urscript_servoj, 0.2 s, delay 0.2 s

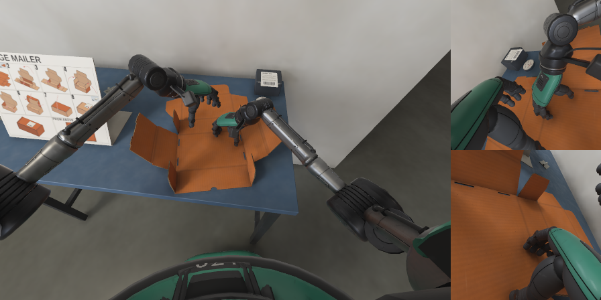R joints 35 17 -35 80 44 -62 -23, 546 -50 16, 1 0 -100, 65 76 1, 73, tips 12 0 124, 21 87 125, 4 89 125, -12 91 122, -28 92 108. L joints 52 30 -51 98 55 -64 2, 531 18 164, 7 -8 -99, -66 75 -11, 95, tips 15 10 124, 20 -103 125, 4 -96 126, -14 -90 123, -26 -76 110. Torso joints 304. Base. Head -5 50. Camera 101 -7 550, 59 -6 -81, -9 -100 1
servoj([0.6086, 0.2936, -0.6156, 1.3882, 0.7610, -1.0803, -0.3935]) # right
rq_move(61) # right
set_thumb([0.012, 0.000, 0.124]) # right
set_index([0.021, 0.087, 0.125]) # right
set_middle([0.004, 0.089, 0.125]) # right
set_ring([-0.012, 0.091, 0.122]) # right
set_little([-0.028, 0.092, 0.108]) # right
servoj([0.9137, 0.5285, -0.8837, 1.7142, 0.9541, -1.1226, 0.0272]) # left
rq_move(3) # left
set_thumb([0.015, 0.010, 0.124]) # left
set_index([0.020, -0.103, 0.125]) # left
set_middle([0.004, -0.096, 0.126]) # left
set_ring([-0.014, -0.090, 0.123]) # left
set_little([-0.026, -0.076, 0.110]) # left
set_torso([0.304])
set_base([0.000, 0.000, 0.0000])
set_head([-0.0878, 0.8740])

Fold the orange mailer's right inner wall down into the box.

servoj([0.5985, 0.2884, -0.6190, 1.3581, 0.7616, -1.0553, -0.4082]) # right
rq_move(70) # right
set_thumb([0.015, 0.005, 0.125]) # right
set_index([0.021, 0.089, 0.126]) # right
set_middle([0.004, 0.089, 0.126]) # right
set_ring([-0.012, 0.090, 0.122]) # right
servoj([0.9216, 0.5326, -0.8820, 1.6965, 0.9784, -1.1224, -0.0114]) # left
rq_move(11) # left
set_thumb([0.015, 0.004, 0.124]) # left
set_index([0.021, -0.098, 0.125]) # left
set_middle([0.004, -0.099, 0.125]) # left
set_ring([-0.012, -0.097, 0.122]) # left
set_little([-0.027, -0.092, 0.108]) # left
set_base([0.000, 0.000, -0.0002])
set_head([-0.0856, 0.8739])
